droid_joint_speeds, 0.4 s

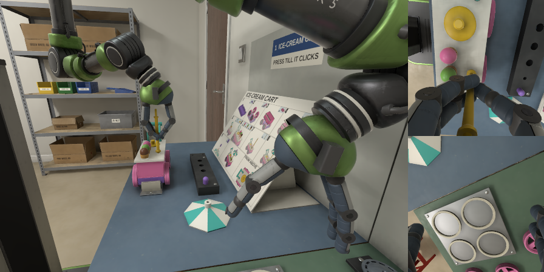R joints 15 47 18 3 -115 5, 552 -342 119, -17 5 -98, 93 -33 -17, 126, tips 0 -75 146, 12 74 147, -12 74 147. L joints -45 -14 113 -28 -69 -132, 362 5 158, 1 -4 -100, 100 -1 1, 0, tips 0 6 145, 12 -4 146, -12 -6 146. Torso joints 794. Base. Camera 399 -541 313, 17 94 -29, 99 -17 1

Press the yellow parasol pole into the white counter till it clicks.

[0.00, 0.00, 0.01, 0.00, -0.01, 0.00, 0.00, 0.000, 0.000, 0.000, 0.000, 0.000, 0.000, 0.000, 0.000, 0.000, -0.07, -0.01, -0.05, -0.13, 0.03, 0.09, 1.00, 0.000, 0.000, 0.000, 0.000, 0.000, 0.000, 0.000, 0.000, 0.000, 0.000, 0.000, 0.000, 0.000]
